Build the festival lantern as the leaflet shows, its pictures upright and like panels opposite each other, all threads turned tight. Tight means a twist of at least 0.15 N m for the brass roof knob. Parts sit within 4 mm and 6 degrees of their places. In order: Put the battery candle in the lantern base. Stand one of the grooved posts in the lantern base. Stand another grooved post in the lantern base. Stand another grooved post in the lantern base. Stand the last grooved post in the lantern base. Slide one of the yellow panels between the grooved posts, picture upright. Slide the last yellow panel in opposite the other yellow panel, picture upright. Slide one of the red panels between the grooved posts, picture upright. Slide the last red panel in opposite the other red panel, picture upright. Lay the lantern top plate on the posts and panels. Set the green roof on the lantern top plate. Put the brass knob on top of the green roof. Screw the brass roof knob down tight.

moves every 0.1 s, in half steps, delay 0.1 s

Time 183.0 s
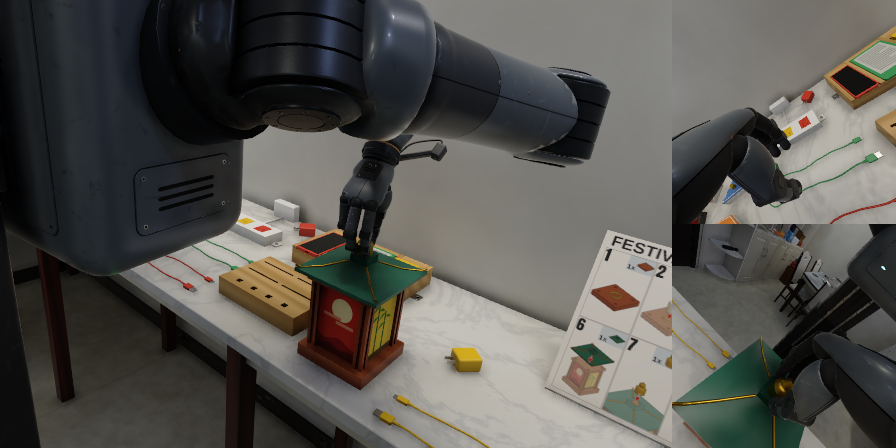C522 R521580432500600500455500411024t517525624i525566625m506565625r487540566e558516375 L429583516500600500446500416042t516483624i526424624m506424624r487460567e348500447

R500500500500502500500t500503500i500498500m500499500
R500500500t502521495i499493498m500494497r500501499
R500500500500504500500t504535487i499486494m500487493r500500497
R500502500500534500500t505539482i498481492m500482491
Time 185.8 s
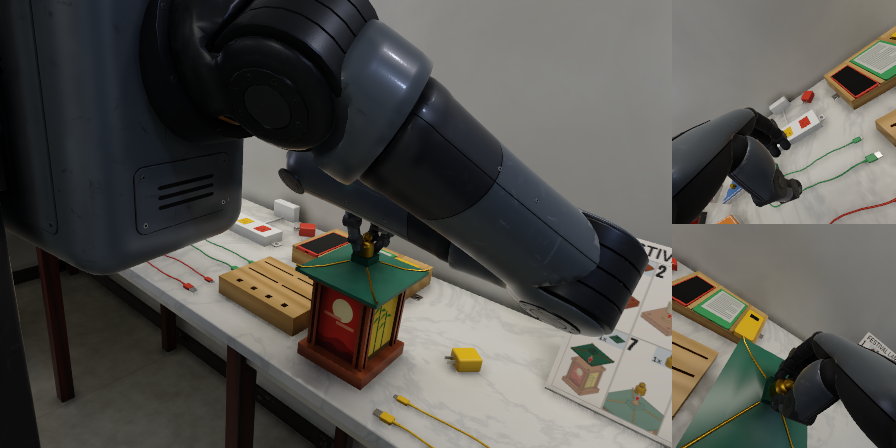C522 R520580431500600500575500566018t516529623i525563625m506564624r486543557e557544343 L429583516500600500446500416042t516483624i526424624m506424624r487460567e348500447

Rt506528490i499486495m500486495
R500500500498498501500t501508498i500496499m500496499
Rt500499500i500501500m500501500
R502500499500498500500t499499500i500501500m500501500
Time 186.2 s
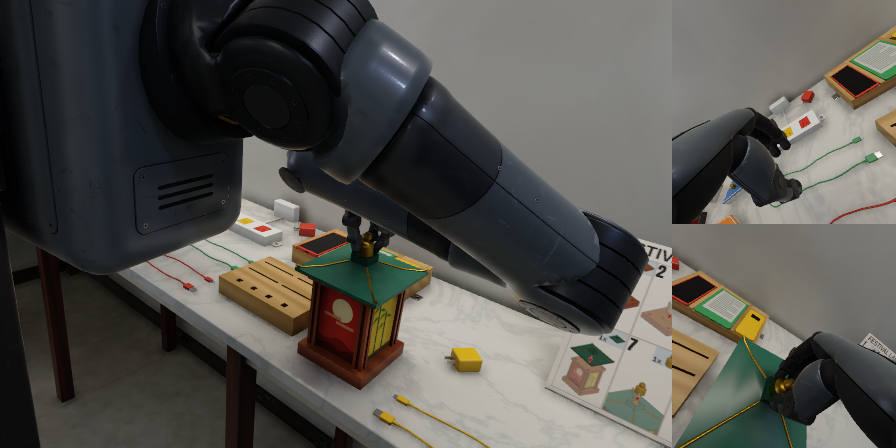C522 R520580432499600500575501566021t516527623i525565625m506565625r486543557e557544343 L429583516500600499446500416042t516483624i526424624m506424624r487460567e348500447

Rt500499500i500501500m500502500
R499500498500492500500t500499500i500502500m500502500
R500500500500458500500t500495500i501506500m500506500r500499502
R500500500500422500500t500494500i501507500m500506500r500498505
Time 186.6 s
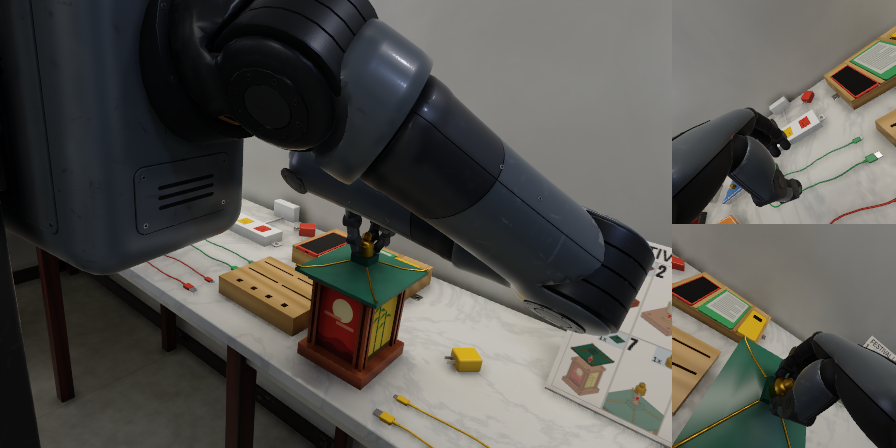C522 R520580432500600499565501576027t516525624i525568625m506568625r486543557e559541339 L429583516500600499446500416042t516483624i526424624m506424624r487460567e348500447

R501500497500404500500t501497500i500504500m500504500r500497507e532418431
R501500497501400502500m500501500r500499506
R500498500501398502500r500500505
R499496503501398502500i500499500r500500503
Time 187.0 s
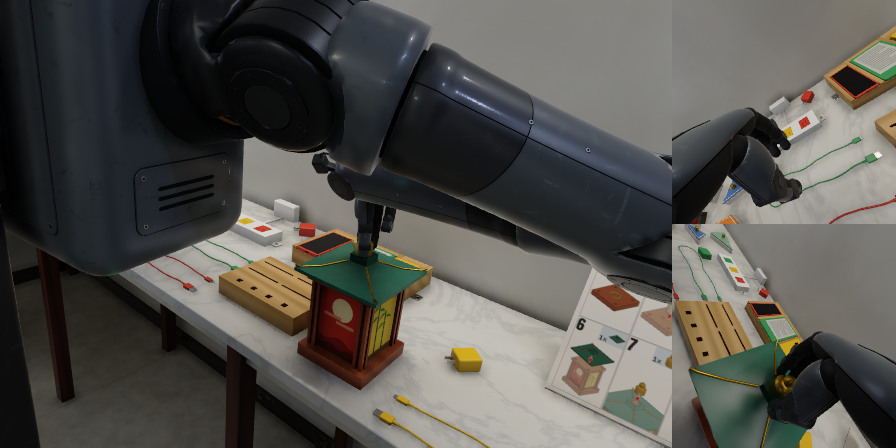C522 R520581431501600499496501600034t517521623i526572625m506572625r487540565e564524328 L429583516500600500446500416042t516483624i526424624m506424624r487460567e348500447

R501498502501404502500e516418514
R504498503501412502500
R504498503501416502500
R501496502499416503500
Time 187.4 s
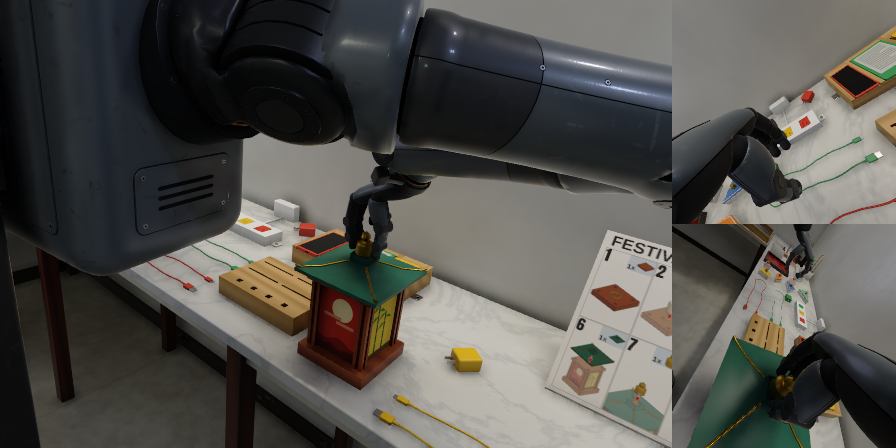C522 R521581431501600499434501575034t517522623i526571625m506572625r487540566e567511333 L429583516500600500446500416042t516483624i526424624m506424624r487460567e348500447

R498496501499412503500
R496496502499406503500
R498498501499400503500
R498498501499398503500
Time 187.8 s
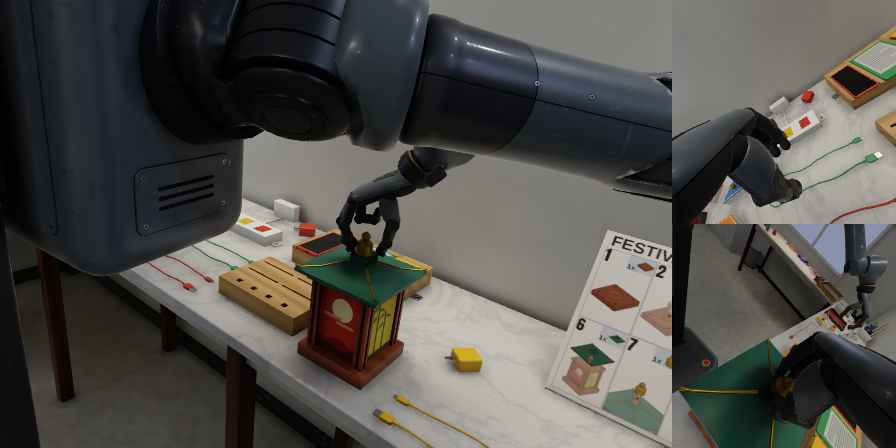C522 R521580431500600500401500515034t517522623i526571625m506572625r487540566e567516347 L429583516500600500446500416042t516483624i526424624m506424624r487460567e348500447

R498498501500396500500
R498498501500396500500e477508591
R498498501498398501500e474496588
R498500501499398498500
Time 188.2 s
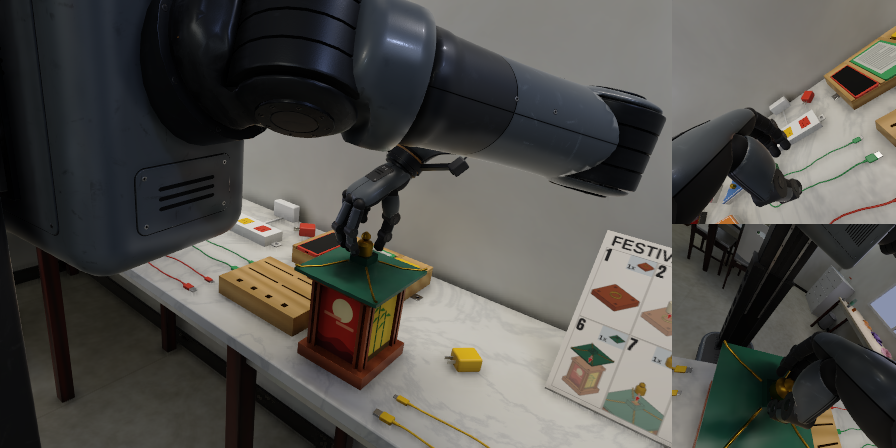C522 R520580431499600500419499442034t517522623i526571625m506572625r487540566e562518366 L429583516500600500446500416042t516483624i526424624m506424624r487460567e348500447

R500500500499410498500e474494563
R500498500499448498500
hold
hold
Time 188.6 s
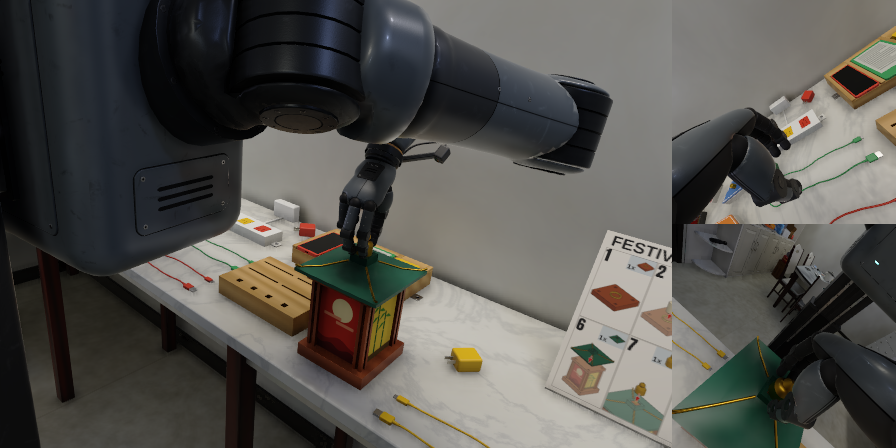C522 R520580432500600500450500413034t517522623i526571625m506572625r487540566e558518374 L429583516500600499446500416042t516483624i526424624m506424624r487460567e348500447

hold
hold
Rt500501500i500498500m500499500
Rt500505500i499494500m500495500
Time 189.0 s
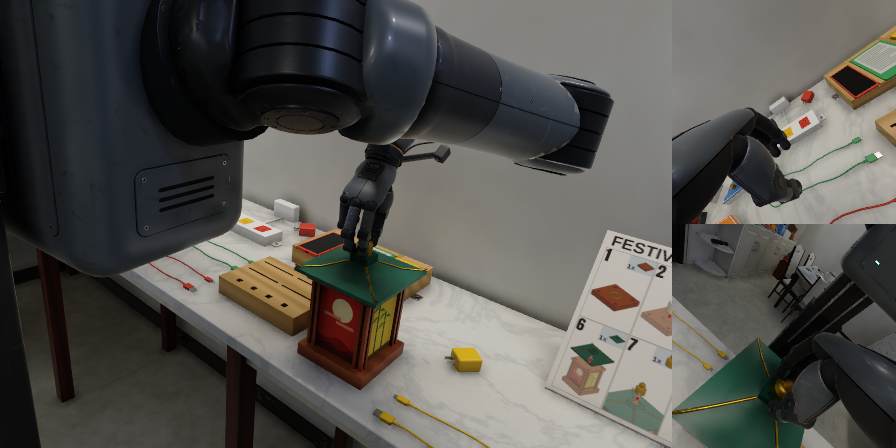C522 R520580432500600500450500414033t517522623i526571625m506572625r487540566e558518374 L429583516500600500446500416042t516483624i526424624m506424624r487460567e348500447

R499500498500502500500
Rt500504500i499494500m500495500
R502500499500502500500t500501500i499494500m500495500
R500500500t500499500i499494500m500495500
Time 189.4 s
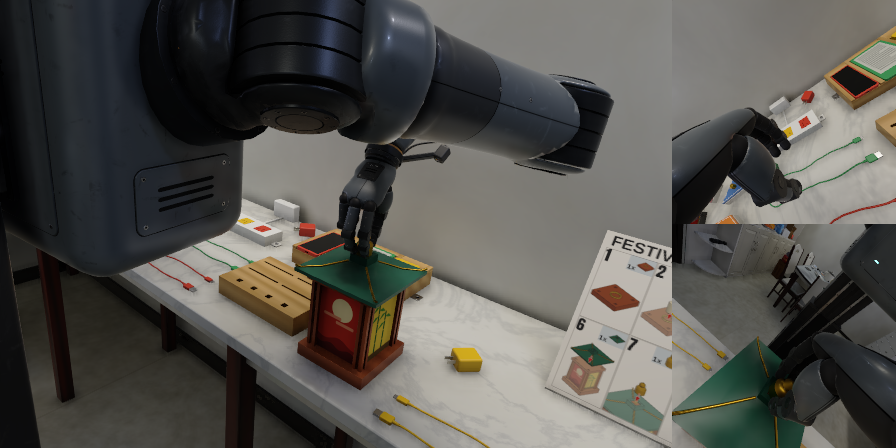C522 R520580431500600500449500414023t517525624i525564625m506565625r487540566e559518374 L429583516500600500446500416042t516483624i526424624m506424624r487460567e348500447

R500500500500502500500i500499499m500495500
R500500500500508500500t501508498i500494498m500497498
R500502500500542500500t503525493i499488496m500492496r500500498
R500502500500580500500t504537485i498481493m500486492r500500497
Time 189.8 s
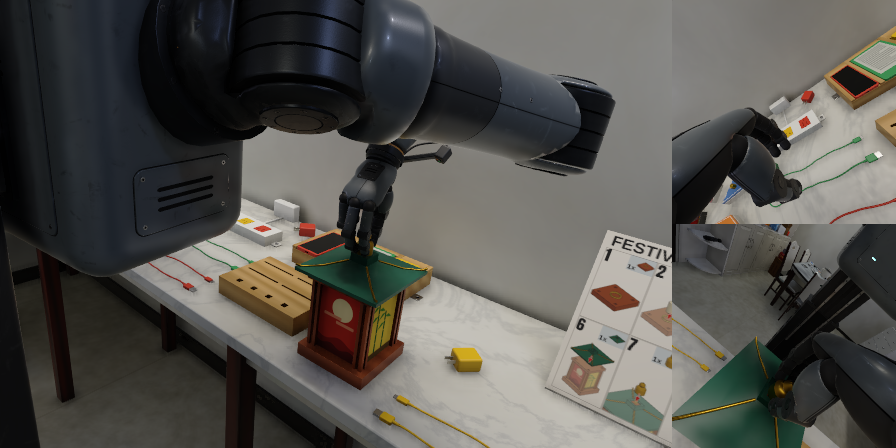C522 R520580432500600500437500422020t516526623i525562625m506562624r487540566e560518371 L429583516500600499446500416042t516483624i526424624m506424624r487460567e348500447

R502500499500598500500t504531489i499483494m500487494
R501500497500604500500t505533487i498481493m500485493r500500497e528486420
R502500499500604500500t506536484i498479491m500483492r500500497
R500502500502604499500t506538483i498478491r500500497
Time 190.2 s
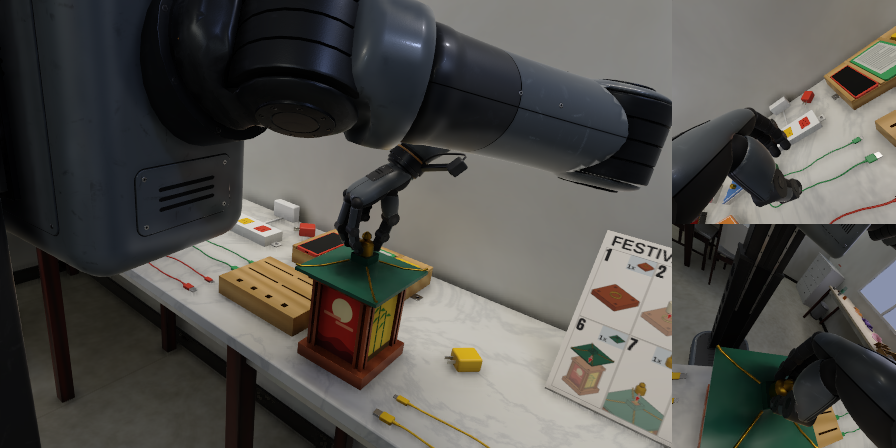C522 R521580431500600499401500487018t516528623i525562625m506562624r487540562e565516355 L429583516500600500446500416042t516483624i526424624m506424624r487460567e348500447

R500502500502606499500r500500497
R502502499502604499500
R502502499502596499500r500501497e503466428
R501502497500588500500
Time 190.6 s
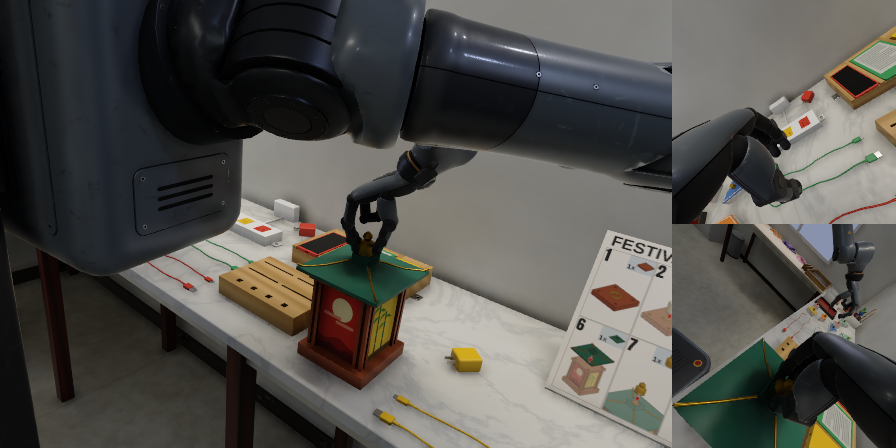C522 R521580432501600499420501560018t515528623i525562625m506563624r487540559e567510337 L429583516500600500446500416042t516483624i526424624m506424624r487460567e348500447

R499502498501584502500e494514449
R496502500502582499500t507538483r500501499e487564450
R497502499502582499500e483582459
R501502497502574499500
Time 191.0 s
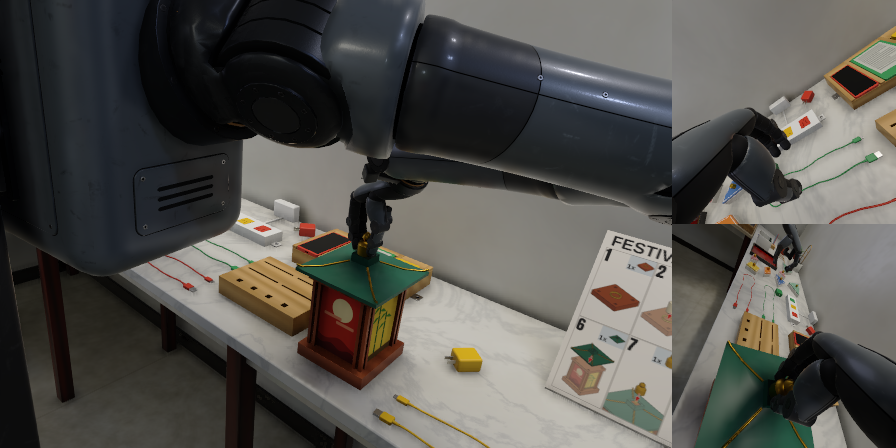C522 R520580432499600499470501595018t515528623i525562625m506563624r487542557e565519327 L429583516500600499446500416042t516483624i526424624m506424624r487460567e348500447

R502500499502562499500
R501500502499556498500
R499500503499556498500
R498500501499556498500
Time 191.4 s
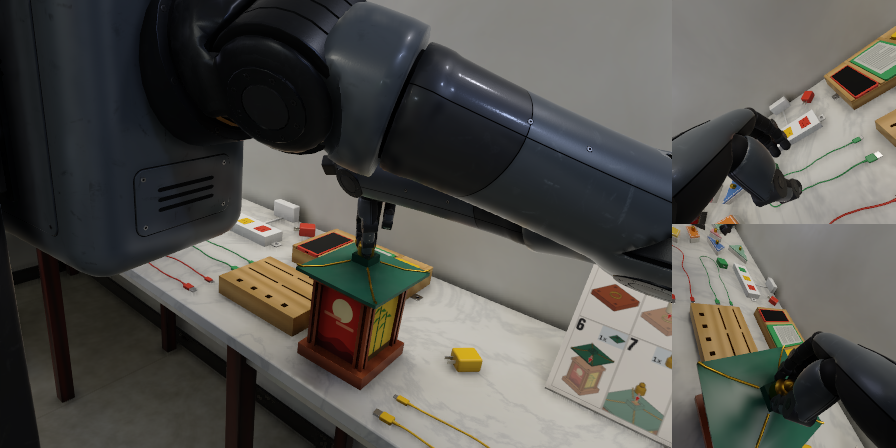C522 R521580432499600500515500599018t515528623i525562625m506563624r487542557e563530328 L429583516500600500446500416042t516483624i526424624m506424624r487460567e348500447

R499500498499552498500t507535485i498480492m500484492r500501499
R499500498500532500500t508538482i498479491m500482491
Rr500501500
hold
